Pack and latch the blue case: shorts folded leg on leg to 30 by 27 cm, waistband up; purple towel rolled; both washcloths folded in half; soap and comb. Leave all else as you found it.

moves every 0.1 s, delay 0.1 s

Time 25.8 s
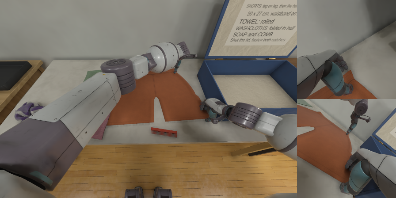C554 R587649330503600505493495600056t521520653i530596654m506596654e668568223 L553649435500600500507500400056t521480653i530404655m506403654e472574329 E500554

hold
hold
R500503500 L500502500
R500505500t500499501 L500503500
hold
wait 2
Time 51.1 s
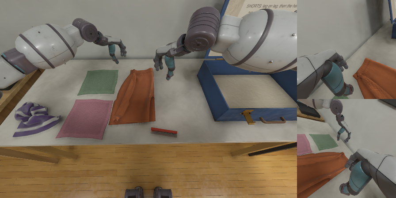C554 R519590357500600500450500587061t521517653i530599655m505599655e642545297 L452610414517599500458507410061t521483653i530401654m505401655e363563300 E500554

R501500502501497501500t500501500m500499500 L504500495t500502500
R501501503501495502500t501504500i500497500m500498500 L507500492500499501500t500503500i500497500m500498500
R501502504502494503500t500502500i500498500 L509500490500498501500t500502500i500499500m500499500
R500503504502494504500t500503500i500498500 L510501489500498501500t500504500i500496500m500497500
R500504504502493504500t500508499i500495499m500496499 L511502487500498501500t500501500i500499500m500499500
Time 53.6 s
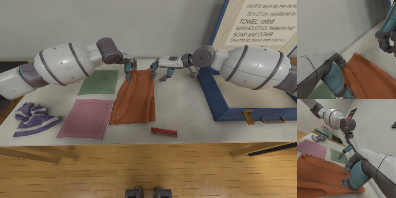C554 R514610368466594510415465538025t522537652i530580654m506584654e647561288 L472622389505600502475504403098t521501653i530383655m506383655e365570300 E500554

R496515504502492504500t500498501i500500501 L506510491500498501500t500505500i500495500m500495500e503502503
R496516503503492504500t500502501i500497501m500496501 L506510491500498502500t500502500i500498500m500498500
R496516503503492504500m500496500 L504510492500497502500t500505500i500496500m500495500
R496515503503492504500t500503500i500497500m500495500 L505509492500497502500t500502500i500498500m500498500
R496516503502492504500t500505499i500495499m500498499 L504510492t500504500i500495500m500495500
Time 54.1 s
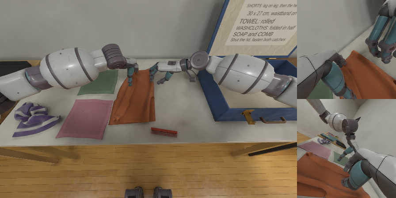C554 R511618370458590509413457523022t522537653i530579655m506580654e642573288 L475627384502600502480502402111t521508653i530377655m506377655e367572301 E500554

R495517503502493504500t500509498i500492498m500498499 L504510492500498501500t500506499i500494499m500493500
R494518503502495503500t500501500i500499500m500498500e490516502 L503510493
R493518503t500501500i500499500m500499500 L503511493
R492519503t500497501i500503501m500500501 L503513494
R491522502i500501500 L503516493
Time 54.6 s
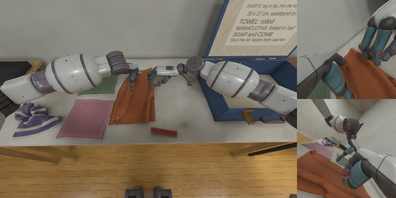C554 R508626371453588508413453515015t522541653i530575654m506578654e638581289 L476632381501600502482502402119t521513652i530371654m506370655e368574301 E500554

R490523502t500502500i500498500m500499500 L503517494
R489523502t500501500i500499500 L503517494
R488526502m500499500 L502519493
R487526502t500504499i500498499m500498500e488512505 L502518494
R488525501t499500500i500501500m500498500 L501518495
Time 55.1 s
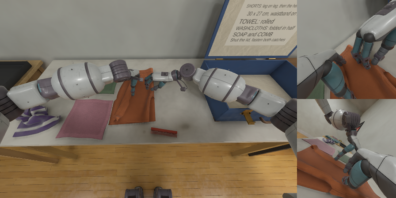C554 R503638372453588508413453516014t522541653i530574655m506577654e633588291 L477641377501600502482502402119t521514652i530371654m506370655e369579299 E500554

R490522501t500502500i500499500m500499500 L501517496e502505499
R492517501t500504499i500497499m500499499 L501513497
R494512501t500498500i500501500m500499500 L501508498
R497507500 L500505498
R499503500
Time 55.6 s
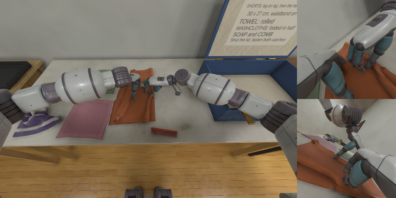C554 R499647373453588508413453516010t521544652i530573654m506575654e628593292 L478647376501600502482502402119t521514652i530371654m506370655e369582298 E500554

Rt500498501
Rt500497501
hold
Rt500497501
Rt500496501
hold
hold
Rt500496501
hold
Rt500495502
hold
hold
Rt500495501
Rt500494501
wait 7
Rt500494500
hold
hold
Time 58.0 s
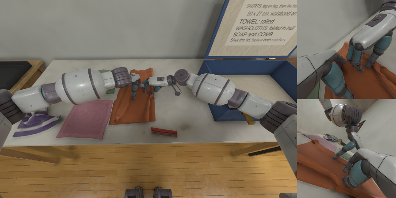C554 R499647373454588508413453516013t521542653i530575654m506575654e627593292 L478648376501600502482502402119t521514652i530371654m506370655e369582298 E500554

Rt500494501
hold
hold
Rt500495502
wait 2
R500504500 L505504500
R500507500 L509507500
L508507499
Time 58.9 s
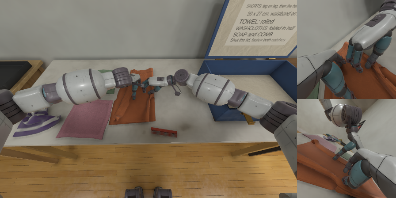C554 R499647373454588509413453516013t521541653i530575654m506575654e627594293 L479648376501600502482502402119t521514652i530371654m506370655e370582298 E500554

hold
hold
Rt500492502
L500500501
Rt500492502
hold
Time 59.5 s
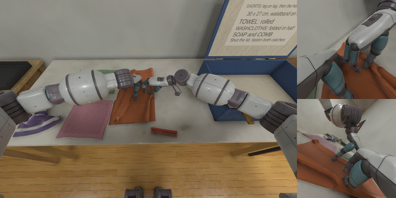C554 R499647373454588509413453516012t522543653i530575654m506575654e627594293 L480650375501600502482502402119t521514652i530371654m506370655e371584299 E500554

Rt500491501 L500501502
hold
Rt499491502
hold
Rt499491502
Rt499491502
L500500501
Rt499490502
L500502501
L500503501
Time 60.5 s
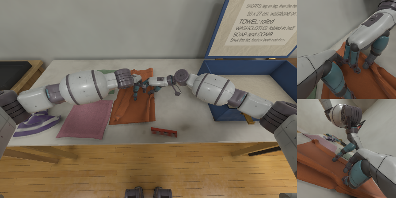C554 R499647373454588508413453516012t521542653i530575654m506575654e627594293 L480650376501600502482502402119t521514652i530371654m506370655e371584299 E500554

R500506500 L500503500
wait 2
Rt499489502
hold
L500501501
L500503501
hold
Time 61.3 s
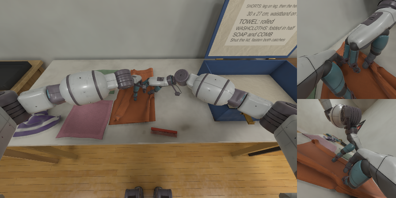C554 R499647373454588509413453516012t522542653i530575654m506575654e627594293 L480650376501600502482502402119t521514652i530371654m506370655e371584299 E500554

L500503501
hold
Rt499488502 Lt501500500
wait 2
L500502501
L500504501
Lt501499500
hold
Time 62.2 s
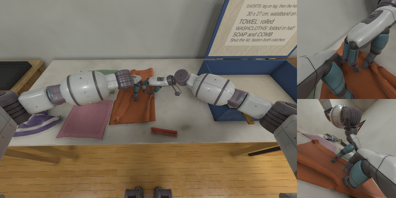C554 R499647373454588509413453516013t521542653i530575654m506575654e627594293 L480651376501600502482502402119t521514651i530371654m506370655e372585299 E500554

hold
Lt501498500
L498502501t501497500
R500504500 L496500501t501496501
L495500502t501495501m500501500
Rt499488502 Lt500495502
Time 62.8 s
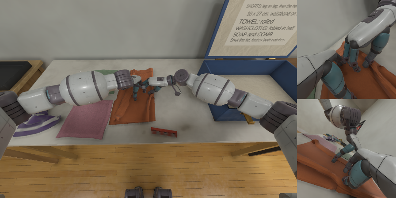C554 R498647373454588509413453516013t521541653i530575654m506575654e627594293 L480651376501600502482502402119t523512651i530371654m506370655e371585298 E500554

hold
Lt499497501
Lt499498500
hold
L499501501t498499500
L497501501
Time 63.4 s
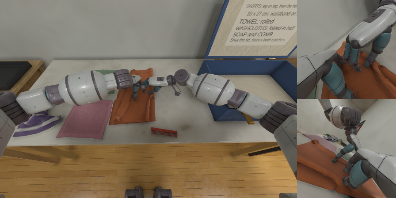C554 R498647373454588509413453516014t521541653i530575654m506575654e627594293 L479651376501600502482502402118t523509652i530371654m506370654e371584298 E500554

Rt500490502 L494501502
L490502503
L486501503m499500500e492493496
L483501503
Rt500490502 L481501504
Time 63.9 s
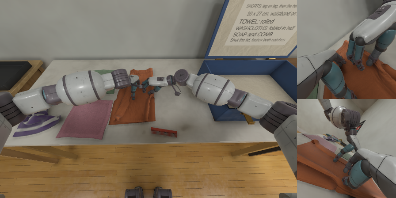C554 R498647373454588509413453516014t521541653i530575654m506575654e627594293 L476651377501600502482502402118t522509652i530371654m506370654e368583297 E500554

Rt500491502 L481502504
L480501504
L481501504500500501500m500499500
L480501504t498499500
Rt500491502 L482501504
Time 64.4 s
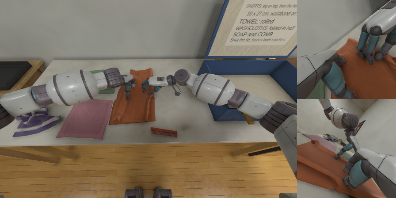C554 R498647373454588509413453516013t521541653i530575654m506575654e627594293 L466651378500600502482502402118t522509652i530371654m505370654e363580292 E500554

L483502504
L487501503e493494495
L491501502m501500500
L495501502t499500500
hold
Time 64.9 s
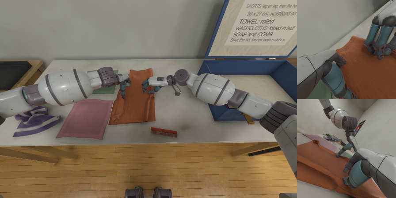C554 R498647373454588509413453516013t521541653i530575654m506575654e627594293 L458651380500600502482502402117t521508652i530371654m506369654e359577289 E500554

Rt500492502 Lm499501500
hold
Lt500499500
hold
hold
Rt500491501
hold
hold
hold
Lt501500500
Lt501500500
hold
Lt499500500
Lm501500501
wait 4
Lm500500499
Rt500492501 Lt500499500
Rt500492502
Lm499500500
hold
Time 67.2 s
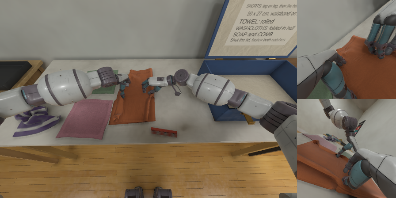C554 R499647373454588509413453516013t521541653i530575654m506575654e627594293 L458651380500600502482502402117t522508652i530371654m506370654e359578289 E500554

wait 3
Lt501500500
hold
Lm501500500
hold
Rt500492501
hold
hold
Lm499500500
L500501500
Rt500493502 L498500498
L495500496501500499500t499500500
L491499494502500499500t499500500
L488499491503500499500
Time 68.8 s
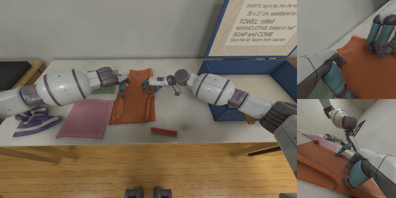C554 R498647373454588508413453516013t522542653i530575654m506575654e627594292 L457650379500600502482502402117t523508652i530371654m505370654e358577288 E500554

L488498488503500500500
L490499486503500500500
L493500485
L495501483
L497501482e492496490
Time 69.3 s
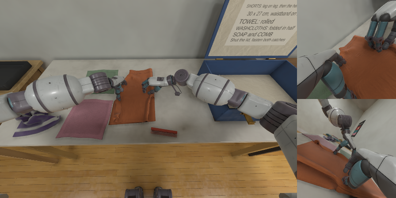C554 R499647373454588509413453516013t522542653i530575654m506575654e627594293 L452650373501600507482507402117t522508652i530371654m505370654e352576281 E500554

L497501482e492495490
L498501481t500501500e492497490
L497501480e493498489
L497502480e493498489
L498500481
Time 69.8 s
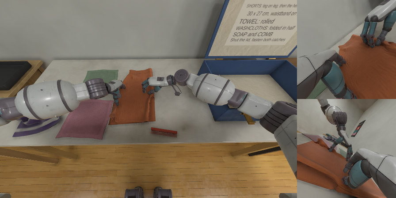C554 R499647373454588508413453516012t521542653i530575654m506575654e627594292 L451650363501600507482507402116t522507652i530371654m505370654e348575275 E500554

L498502481t501501500
L498501481
L498501481
Rt499492502 L498501481
L498501481
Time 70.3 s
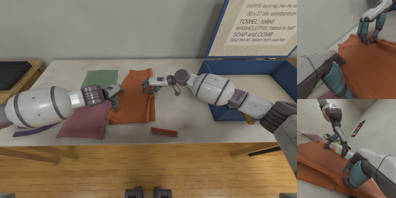C554 R499647373454588508413453516013t522542653i530575654m506575654e627594293 L450650352501600507482507402116t523507653i530371654m505370654e344574268 E500554

L498501481
L497501481
L496501481t499503499
L496501481t498504499e493494489
L495502481500500500500e493493489
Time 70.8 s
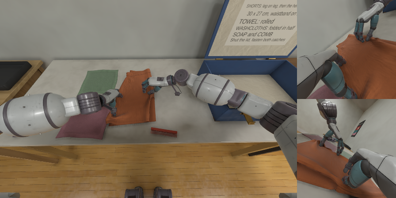C554 R498647373454588508413453516012t522542653i530575654m506575654e627594292 L449650344501600507482507402112t525503654i530371654m505370654e342573264 E500554

Rt498490501 L493502481t496506498
L492502481
L492501483t497505499
Rt497490502 L493499486t496507499
L493495488
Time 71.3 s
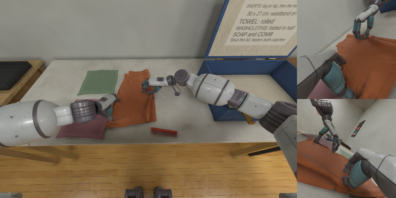C554 R498647373453588508413453516012t523543653i530575654m506575654e627594292 L446649335501600507483507402109t525500653i530371654m505370654e338570257 E500554

Rt496490502 L493489490t495507498
Rt495489502 L493485492
L495483494t497505499
L497485497t501505501
L498489499t502505501
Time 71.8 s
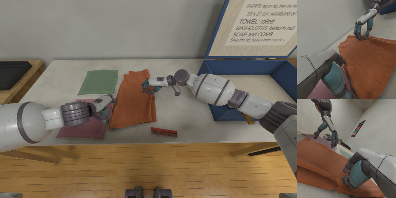C554 R498647373453588508413453516013t522542653i530575654m506575654e627594293 L443644330501600507483508402117t520507652i530371654m505370654e335565252 E500554

L499493500t502505500
hold
Rt496490502 Lt500501500
hold
hold
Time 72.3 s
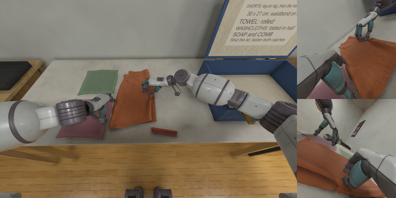C554 R498647373454588508413453516013t522542653i530575654m506575654e627594293 L442640329501600507482507402119t522514652i530371654m505370654e334563251 E500554

L501500507t500499500
L502500514500501500500t500498500i500501500m500502500
L503499522500502500500
L503498527501502500500t500497501i500501500e504501514
L504498532501502499500t500496501e506501517
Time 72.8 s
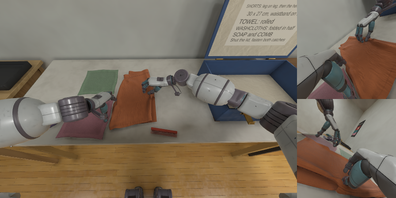C554 R498647373454588508413453516013t521541653i530575654m506575654e627594293 L443640334501600507481507402119t522513652i530375655m505371654e335564254 E500554

L505498535501503499500t500493503i500499500m500502501
L505498536501503500500t500498501i500496499m500502500
L505498535501503500500t500498500i500499499m500505500
L505498535502503499500
L505498534502503499500t500499499i500503499m500505500
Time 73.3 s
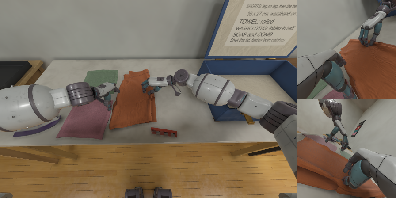C554 R498647373454588508413453516013t521541653i530575654m506575654e627594293 L445639351502600508477509403112t522507654i530375655m505374655e339566263 E500554

L505499533t500499500i500501500m500501500e509502519
L505499533501502500500t500490502i500505501m500504500
Rt497491501 L505499533502503500500t500498500i500501500m500501500
L506499532502503500500t500497500i500503500m500505500
L506499531502503499500i500502499
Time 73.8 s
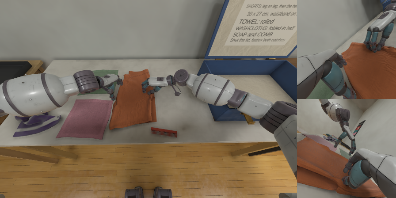C554 R498647373454588508413453516013t521542653i530575654m506575654e627594293 L448638367503599510472511405100t522500654i530381655m506380654e344568273 E500554

L506499530501503499500t499497500i500503500m500505500
L505500530501503500500i500503500
L506500530501502500500t500495500i500503500e511500518
L506500529502502500500t500502500i500500499m500501500
Rt498491502 L506500528502503499500t500499500i500502500m500504500
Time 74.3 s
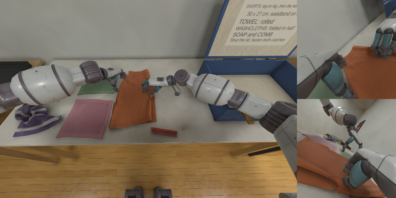C554 R498647373454588508413453516013t521542653i530575654m506575654e627594293 L451638383504599512467513406093t521498654i530384655m506385654e350570282 E500554

L506500528502503499500t500498499i500504500
L506500528501503500500t500498499i500506500m500505500
L507500527501503500500t500498500
L506500527t500495500i500504500m500504500e512499516
L506500527502502499500t500491501i500505501e512498516
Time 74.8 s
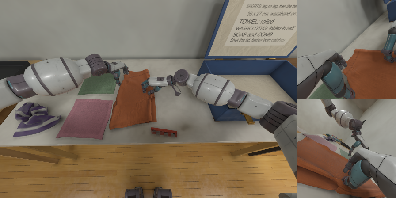C554 R498647373454588508413453516013t521542653i530575654m506575654e627594293 L454638397506599514462515409086t521496653i530390654m506390654e356570290 E500554

L506500527502503500500t501483500i500510501m500505500
L507501525501503500500t500501500i500502500m500502500
L507501525501503499500t500501499i500501499m500504500
L507507524t499501499i500501499m500505500
L506513523t500492500i500505500m500502500
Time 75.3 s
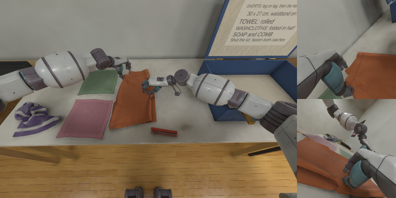C554 R498647373454588508413453516013t522542653i530575654m506575654e627594293 L457638410507599515458517411073t522489654i530396655m506395655e363570298 E500554

L507518521t501480498i500513499m500505499
L506520518t500499500i500502500m500502500
L505518514t500501500i500502500m500505500
L503513510t499503501i500499501m500500501
L502507506t500495500i500505500m500501500
